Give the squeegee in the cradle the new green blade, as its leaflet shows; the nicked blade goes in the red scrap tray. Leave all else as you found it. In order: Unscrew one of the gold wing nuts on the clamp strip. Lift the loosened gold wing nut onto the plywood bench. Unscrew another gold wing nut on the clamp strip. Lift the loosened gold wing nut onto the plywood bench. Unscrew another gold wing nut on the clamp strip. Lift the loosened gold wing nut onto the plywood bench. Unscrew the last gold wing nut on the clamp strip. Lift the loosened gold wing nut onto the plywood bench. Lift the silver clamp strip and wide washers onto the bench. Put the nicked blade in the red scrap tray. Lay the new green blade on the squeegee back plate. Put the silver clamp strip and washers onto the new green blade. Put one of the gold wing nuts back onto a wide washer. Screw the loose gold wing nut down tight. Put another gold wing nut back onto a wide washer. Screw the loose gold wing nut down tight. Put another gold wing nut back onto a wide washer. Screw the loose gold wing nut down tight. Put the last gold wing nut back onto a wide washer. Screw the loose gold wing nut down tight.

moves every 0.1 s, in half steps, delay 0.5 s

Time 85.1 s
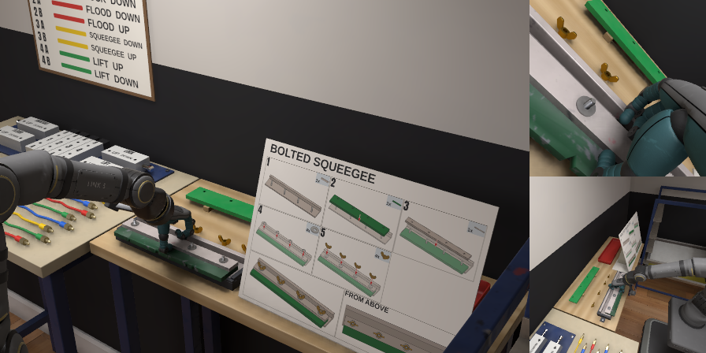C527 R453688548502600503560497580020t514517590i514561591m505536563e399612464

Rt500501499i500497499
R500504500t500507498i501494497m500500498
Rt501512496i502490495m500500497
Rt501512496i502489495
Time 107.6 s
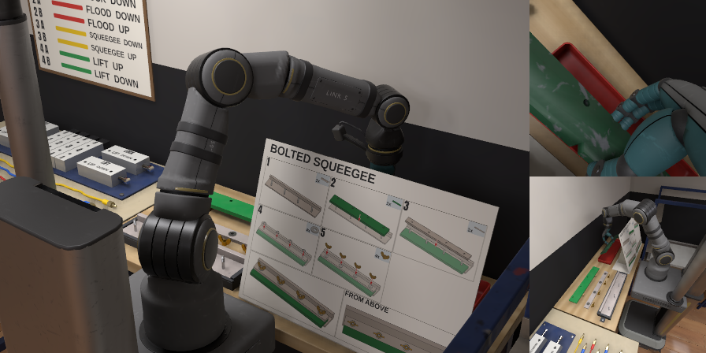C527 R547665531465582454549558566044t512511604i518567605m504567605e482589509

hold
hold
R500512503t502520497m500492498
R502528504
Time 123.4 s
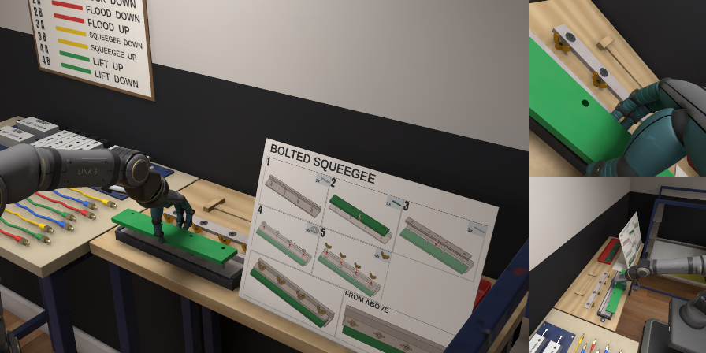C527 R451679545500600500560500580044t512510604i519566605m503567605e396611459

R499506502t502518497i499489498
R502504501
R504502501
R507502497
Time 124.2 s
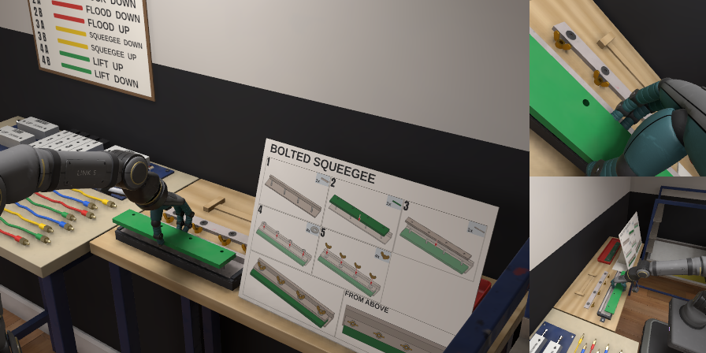C527 R451680545500600500561500579044t512510604i518566605m503567605e396611460

R498500506
R503500507t503517498
R508500503
R508502499
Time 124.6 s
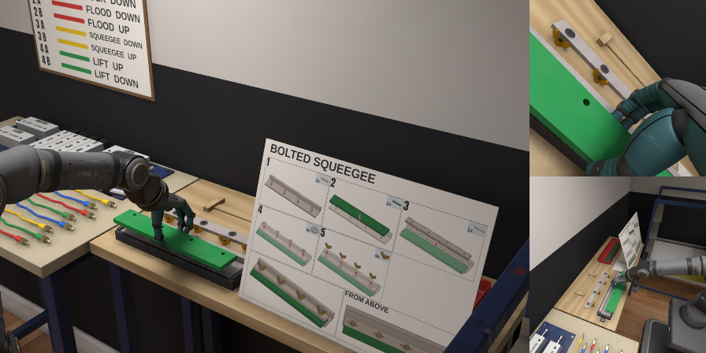C527 R451681545500600500561500579044t512510604i518566605m503567605e396611460

R506502495
R501500496
R498500499
hold
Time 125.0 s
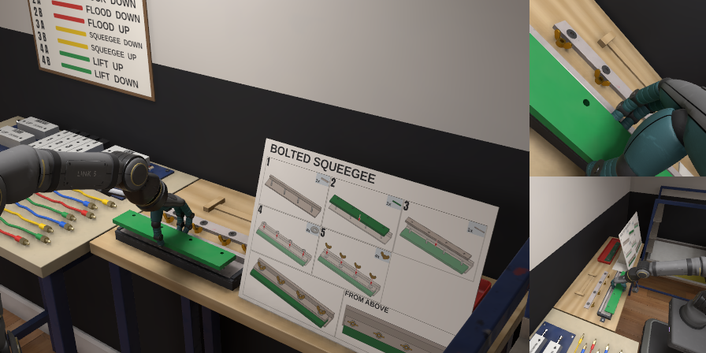C527 R451681545500600500561500579044t512510604i518566605m503567605e396611460

hold
hold
R504494498
R505492496
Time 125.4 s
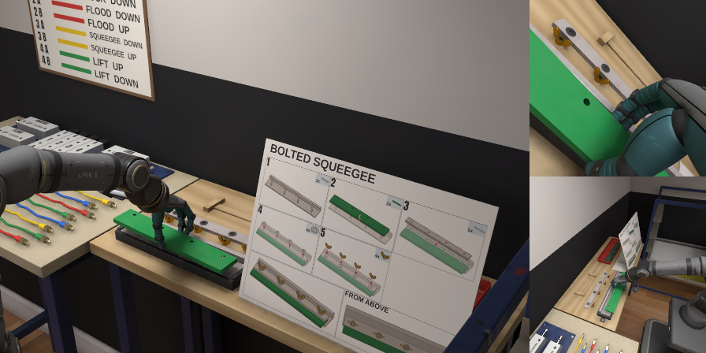C527 R451681545500600500561500579044t513510605i518566605m503567605e396611460

R501492496
R497496498
R493498503
R495498507
R503498507
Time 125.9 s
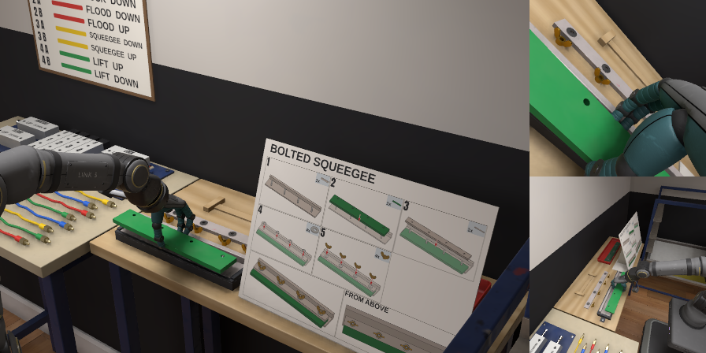C527 R451681545500600500561500579044t513510605i518566605m503567605e396611460

R509498504
R508500499
R506500492
R500500490
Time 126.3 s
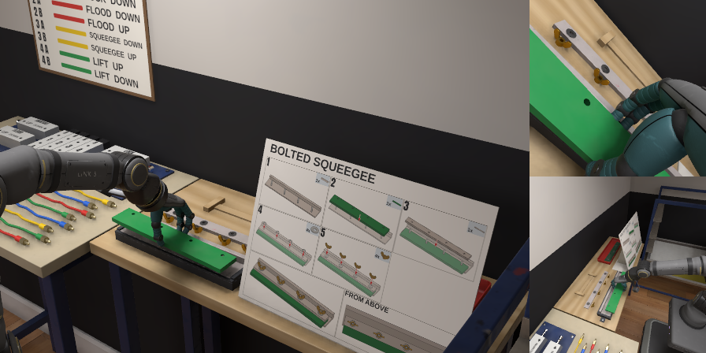C527 R451681545500600500561500579044t512510605i518566605m503567605e396611459

R495500494
R493500503
R496500509
R501500508
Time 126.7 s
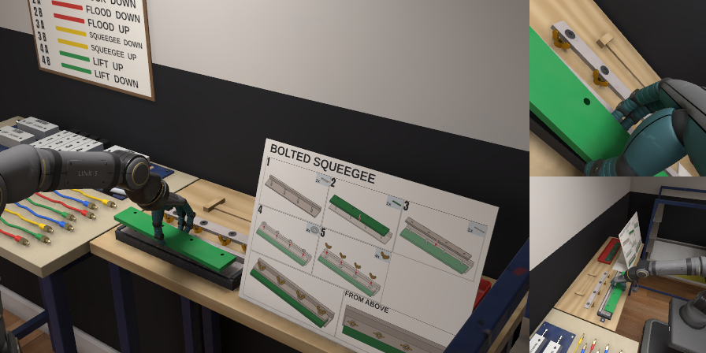C527 R451681545500600500561500579044t513510605i518566605m503567605e396611461

R508500506
R506500502
R502502497
hold
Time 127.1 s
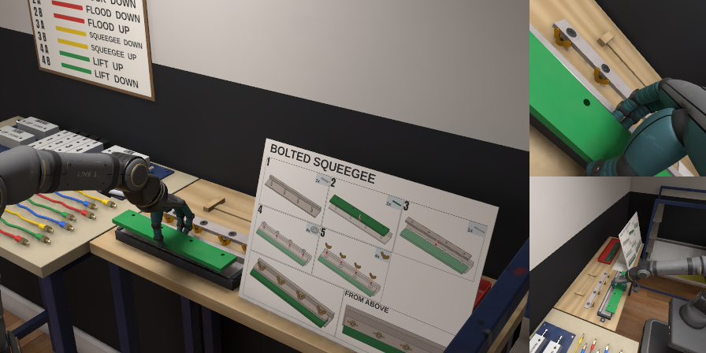C527 R451681545500600500561500579044t512510605i518566605m503567605e396611459

hold
R501498498
hold
hold
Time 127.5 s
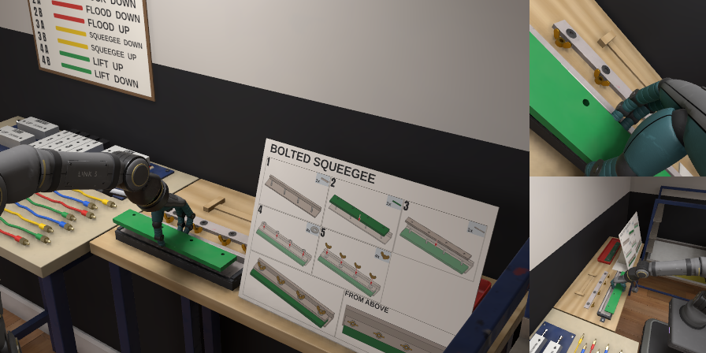C527 R451681546500600500561500579044t513510605i518566605m503567605e396611461

R500496497
R498492496
R498492499
R499496504
R503498507e491504513
R508498506e492504514
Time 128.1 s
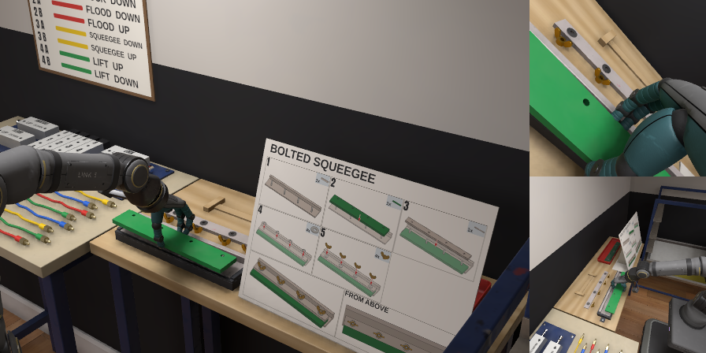C527 R451681545500600500561500579044t513510605i518566605m503567605e396611460

R508498499500498500500e497500505
R506498492
R500500490
R493500493
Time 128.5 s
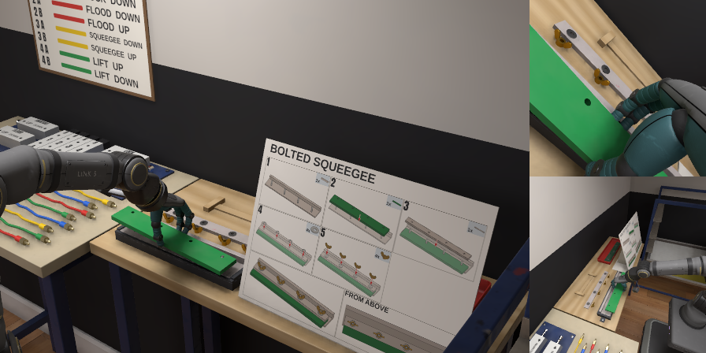C527 R451681545500600500561500579044t512510605i518566605m503567605e396611460

R493500503
R496500509
R503500510
R508500506
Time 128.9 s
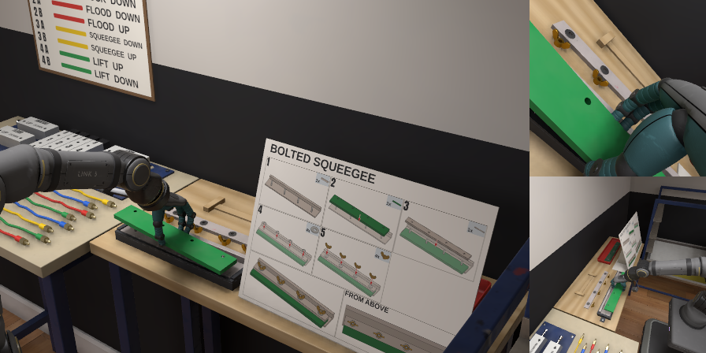C527 R452680545500600500560500580044t514510605i518566605m503567605e395611461

R508498499
R507500493
R505500493
R498502499
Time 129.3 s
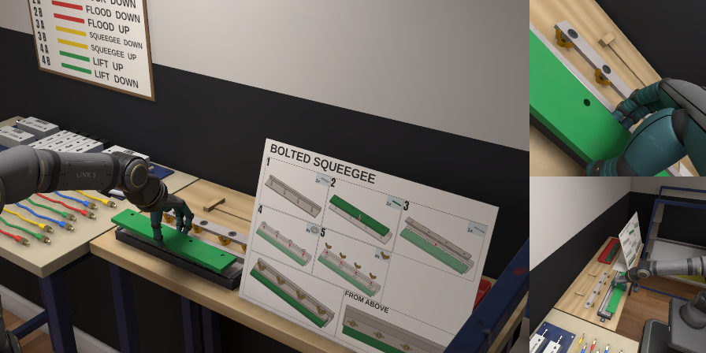C527 R451681545500600500560500580044t512510605i518566605m503567605e395611460

hold
hold
R500498500
hold
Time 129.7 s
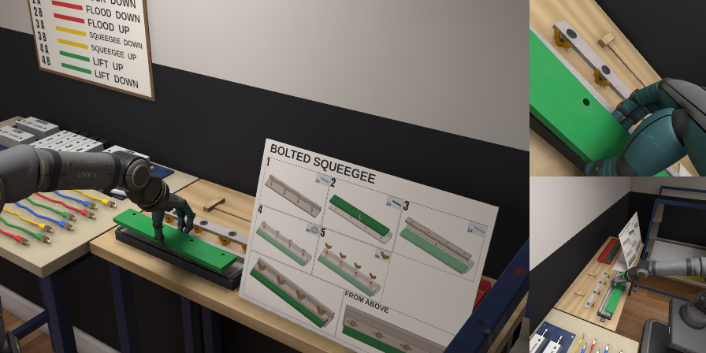C527 R451681545500600500560500580044t513510605i518566605m503567605e395611461

hold
hold
R500502500
R500506500
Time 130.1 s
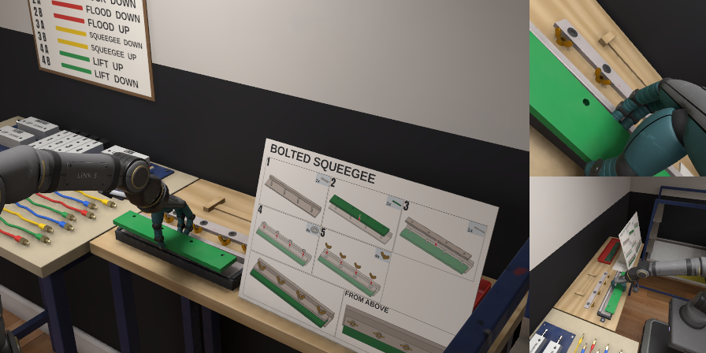C527 R451681545500600500560500580044t513510605i518566605m503567605e395611461

R499508502
R498508503
R500506503
R506506502
R507504497
R506502495
R500500493
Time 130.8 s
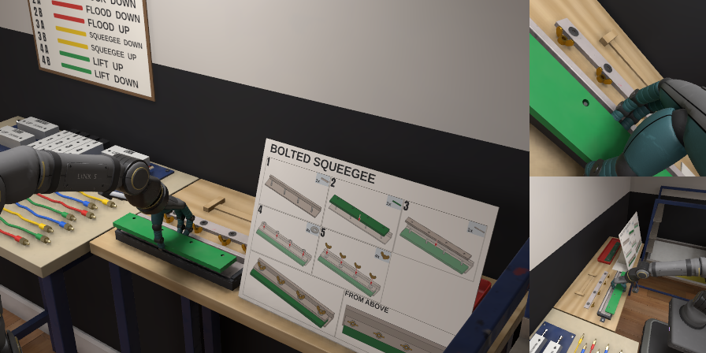C527 R451682545500600500560500580044t513510605i518566605m503567605e395611461

R496500495
R494500501
R497500505
R501502506
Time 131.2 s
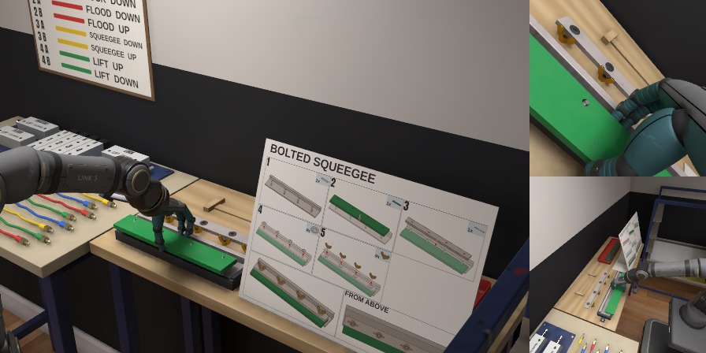C527 R451683545500600500560500580044t513510605i518566605m503567605e395612462

R507502505
R508502499
R506502495
R500504493
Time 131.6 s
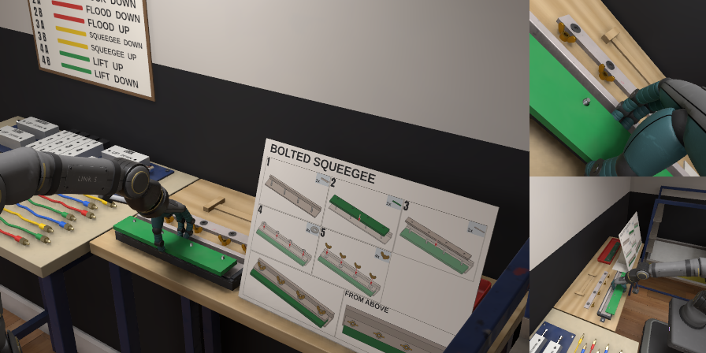C527 R451684545500600500560500580044t513510605i518566605m503567605e395611461

R496506495
R494506501
R497506505
R501508506
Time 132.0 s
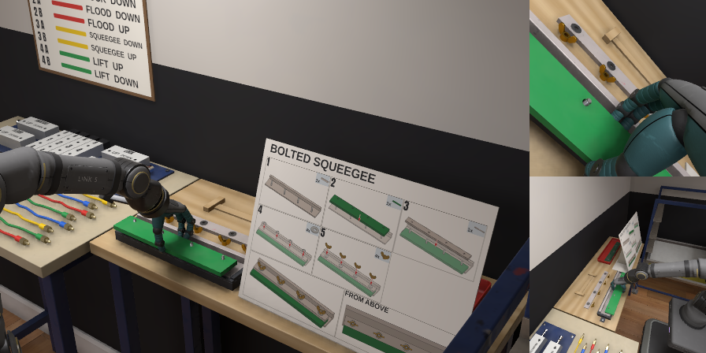C527 R451684545500600500560500580044t513510605i518566605m503567605e395612462

R507506505
R506506502
R501504498
R500504497i499490499m501495499
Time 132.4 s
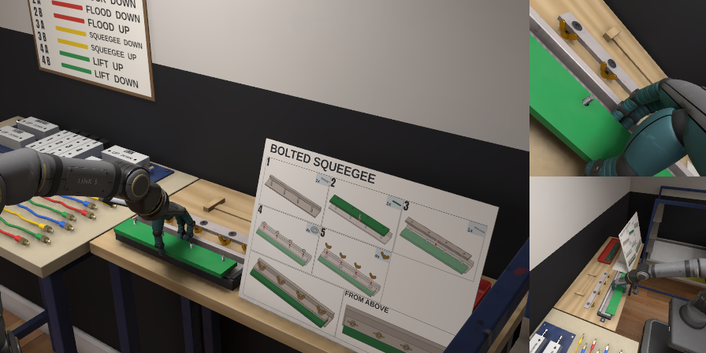C527 R451685545500600500560500580044t513510605i518566605m503567605e395611462

hold
hold
hold
Rt501511499i499493500m500496500
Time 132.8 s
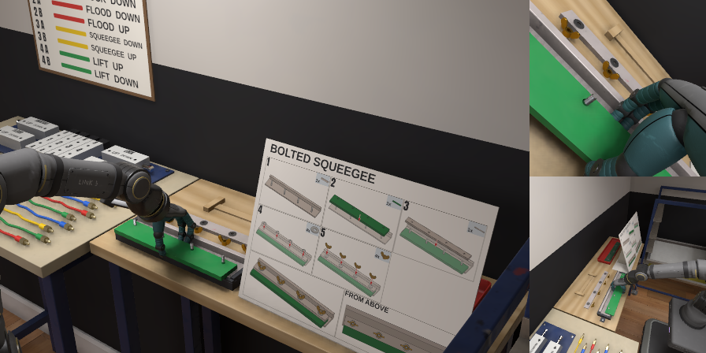C527 R451687545500600500560500580044t513510605i518566605m503567605e395612463

Rt500502500i500499500m500499500
Rt500499500i500501500m500501500
Rt500499500i500501500m500501500
Rt500499500i500502500m500502500
Rt500498500i500502500m500503500
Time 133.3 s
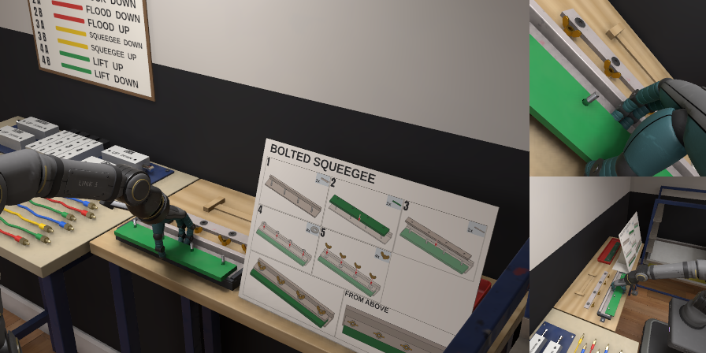C527 R451687545500600500560500580044t513510605i518567605m504567605e395612463

Rt500498500i500503500m500504500
Ri500502500m500504500
Rm500505500
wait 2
R502486501m500505500
R500472503m500506500
R492460514500498500500
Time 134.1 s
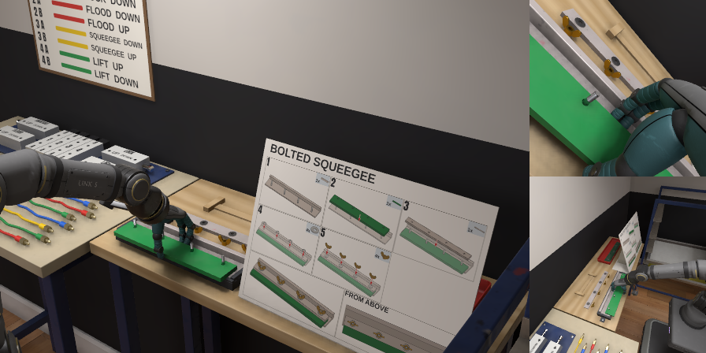C527 R451687545500600500560500580052t513506605i518571606m504569605e395612463

R481456526m500499500
R474462533t500501500m500497500
R472472532500498500500
R482486522
R492494511
hold
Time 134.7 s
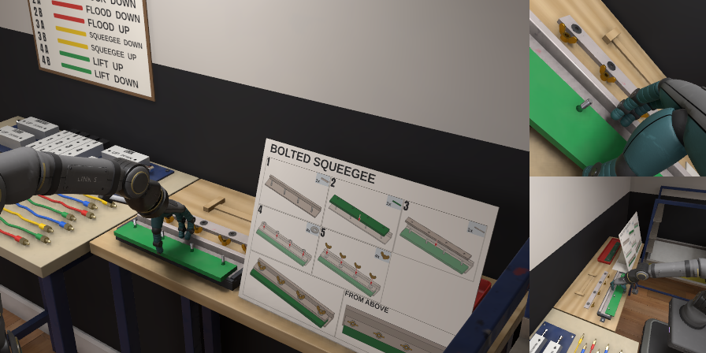C527 R450683546500600500560500580054t513506605i518571606m504575605e395611462

hold
hold
Ri500501500m500499500
Rt500496500i499506500m500489497
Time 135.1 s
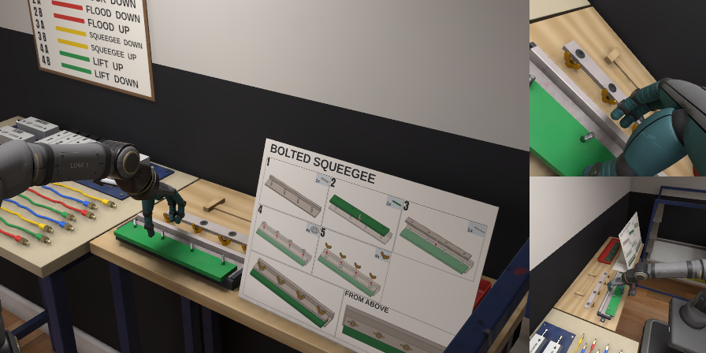C527 R446678551500600500559500581053t513506605i518571606m504572605e393612463

Rt500490500i497512500m500472482
Rt500485499i496515499m501468467
Rt500487498i496512498m502478464
Rm501491475
hold
Rm500500496
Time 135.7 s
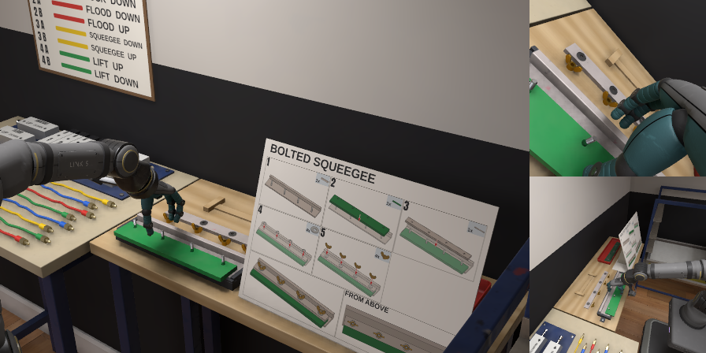C527 R445678552500600500559500581053t513505605i517575606m504565604e393612464

Rt500499500
R507500505t500508500i500495502
R517500517t500513496i500490499
R532502535t500516489i500489496
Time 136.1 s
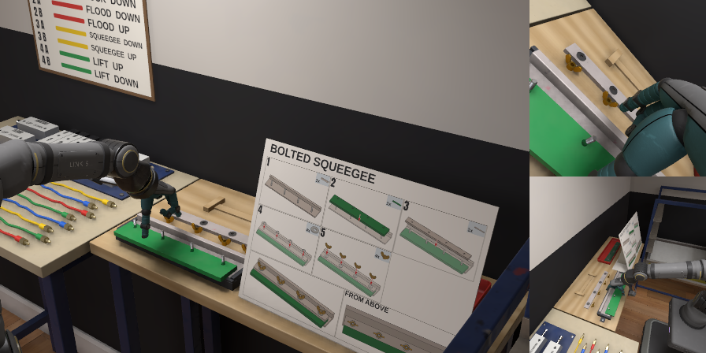C527 R445678552500600500559500581059t513491604i513589604m505537567e393612464

R546504552t500513487i500489489
R556508567t500511491i500489488
R566508576t500510495i500490491
R569510579t500503498i501491496
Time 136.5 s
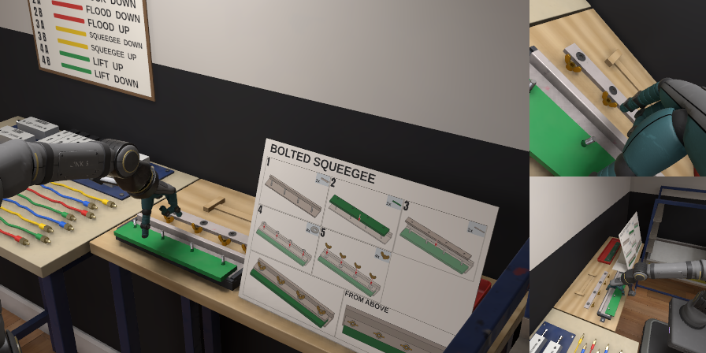C527 R446678552500600500559500581055t513494604i513587605m505537563e393612464

R568508578t500504499i500497499
R554516563t501500500
R535526540t500502500i500498499m500500499
R519528518t500499500i500498500
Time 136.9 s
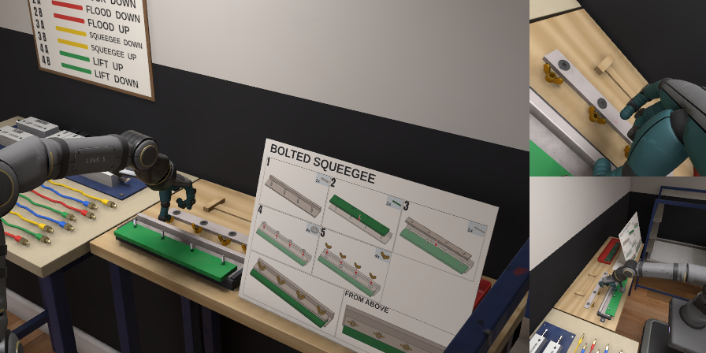C527 R454678562500600500559500581029t513511592i513570594m505537563e394617475

Ri500498500
R502504501t500504499i501495499m500500498
R500500500500502500500t500500501i500499500m500500501
Rt500504499i500496499m500500499
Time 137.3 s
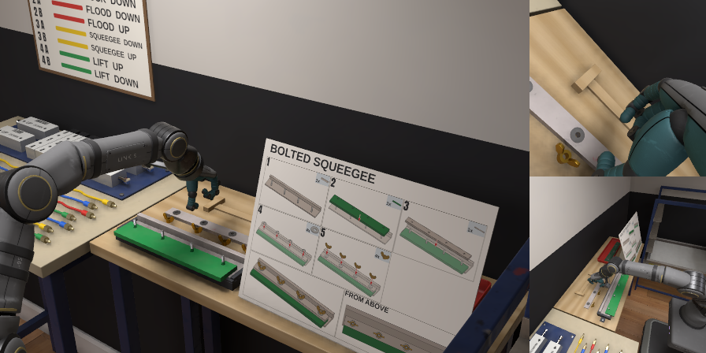C527 R465681575500600499559501581023t514515590i513565591m505537563e403628490

Rt500500501i499502501m500500501
hold
R506506495
R514518490t500499500i500501500e499504502
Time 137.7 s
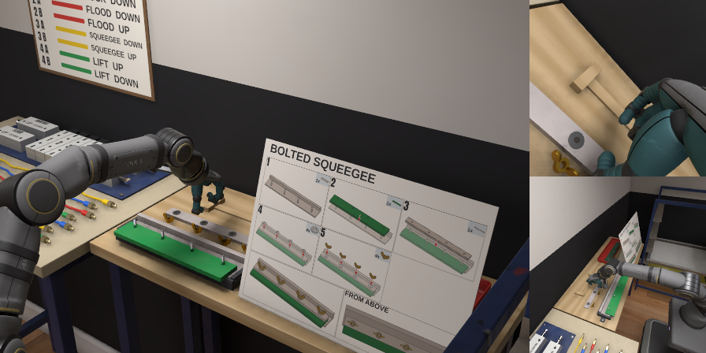C527 R467684577500600500559500581020t513517590i514561591m505537561e405631492

R522534483500498500500
R527552480
R524554483
R515550489
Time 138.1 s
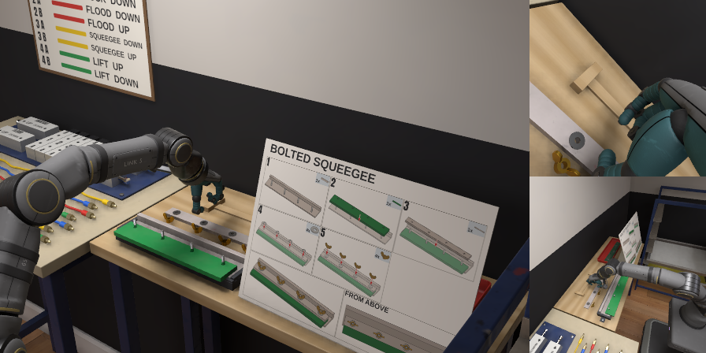C527 R467684577500600500560500580019t513517591i514562592m505537562e405631493

R505534496
hold
hold
hold
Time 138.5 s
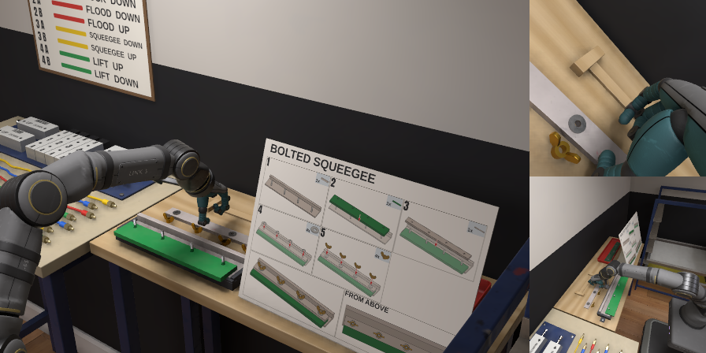C527 R471692573500600500559500581020t513517591i514562591m505537562e407632493

Rt501505500i500495500
hold
hold
Rt500498499i501495500
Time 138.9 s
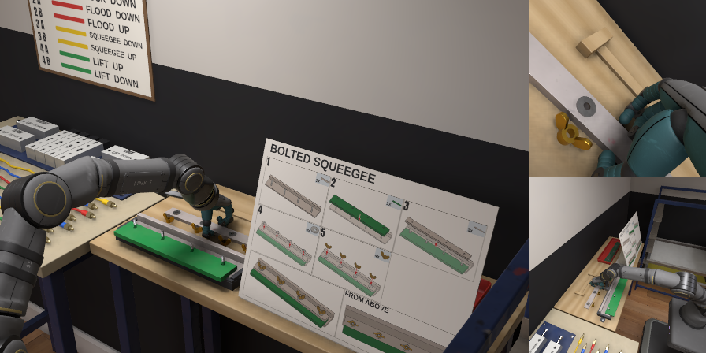C527 R471697573500600500559500581020t513517591i514562591m505537562e407633494

Rt500500499i500498499
Rt500504498i501495498m500500498
Rt501509497i501493497m500500497
hold
Rt501510497i501491497m500500497
hold
Rt501509497m500500497
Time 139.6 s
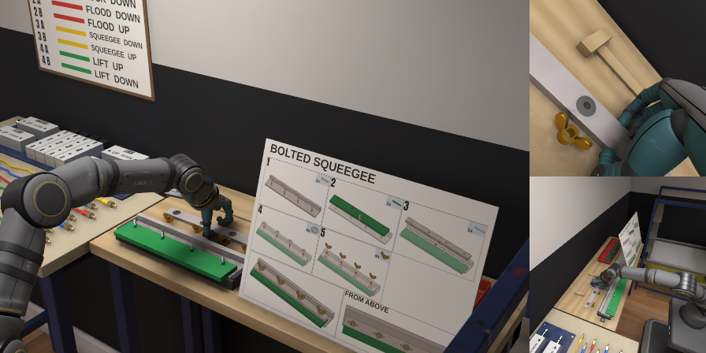C527 R472697573500600500559500581016t514519590i514557591m505537562e407633494

R501500498
hold
Rm500500498
R501494498
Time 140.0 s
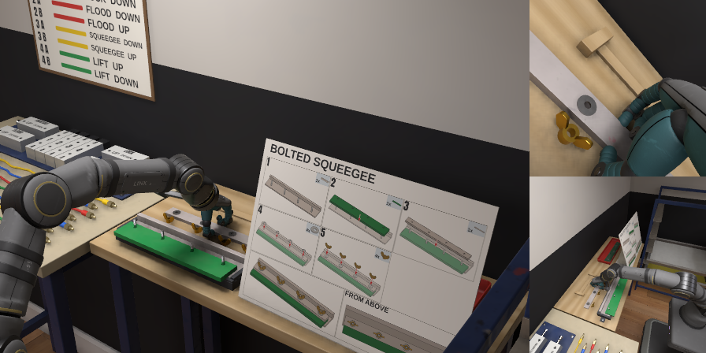C527 R471697573500600500559500581014t514521590i514557591m505537558e407633494

R501480498
R498462496m500501498
R494442488
R483432473
R468432455
R456448437
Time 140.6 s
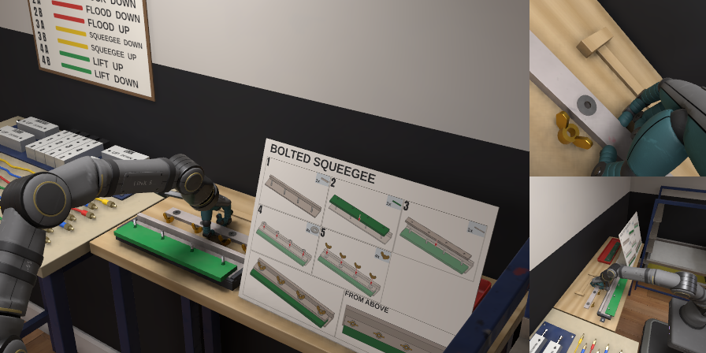C527 R471697573500600500559500581014t514521591i514557591m505537555e407633493

R447470423
R445488422
R447496426
R459500441
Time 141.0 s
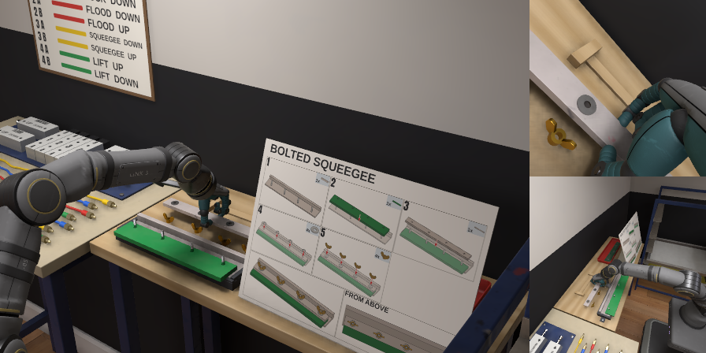C527 R470688571500600500559500581014t514521591i514557592m505538553e405629490

R470504456
R483506473
R492502487
hold
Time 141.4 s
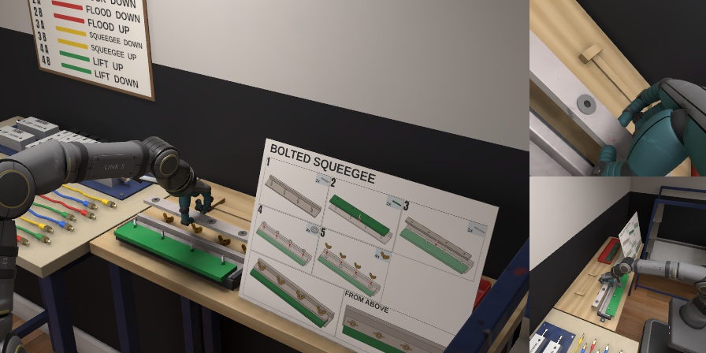C527 R461681559500600500559500581014t514521591i514557592m505538553e398618477

hold
hold
R498500496
R496502492502498501500
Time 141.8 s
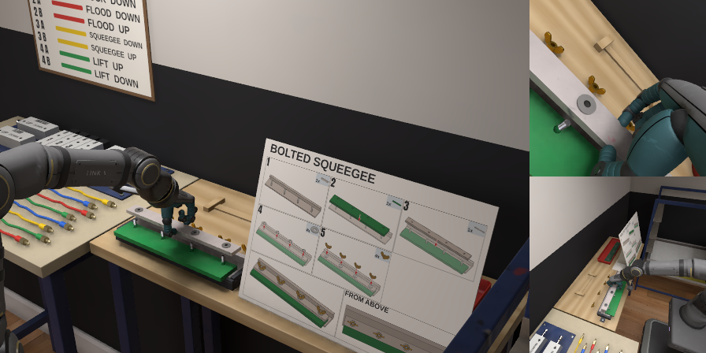C527 R455682550500600500559500581014t514521591i514557592m505538553e396613467

R495504489
R495504489502496501500
hold
hold
hold
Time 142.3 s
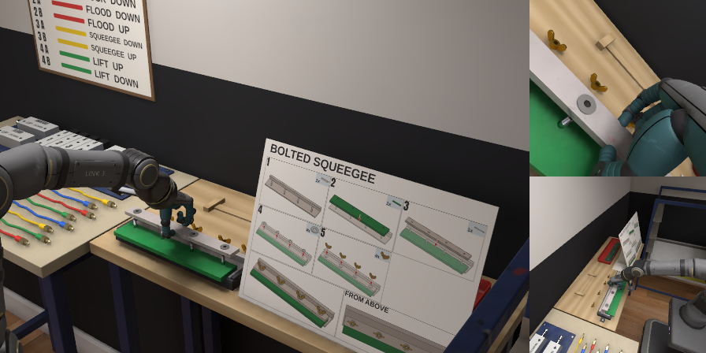C527 R454682549500600500559500581014t514521591i514557592m505538553e396613466

hold
R501500498
R500502500
R499504502
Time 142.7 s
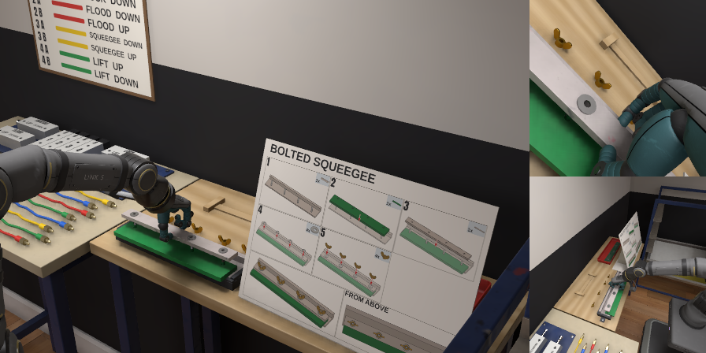C527 R453683548500600501558500582014t514521591i514557592m505538553e397612464

R502504501
R504502501
R507500497
R503500495
R501500496
